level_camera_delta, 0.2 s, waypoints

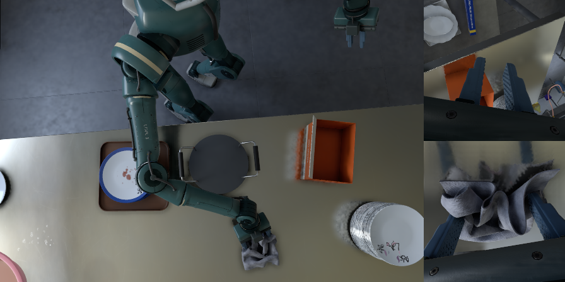R 134 1181 -189, 23 83 -52, 90 2 44, 80. L 430 979 435, 35 87 -36, 85 -45 -27, 24. Base. Camera 2000, -2 99 13, 100 2 0

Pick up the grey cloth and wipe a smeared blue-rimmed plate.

R500503500499500500492 L500501501499499500500 B500500500
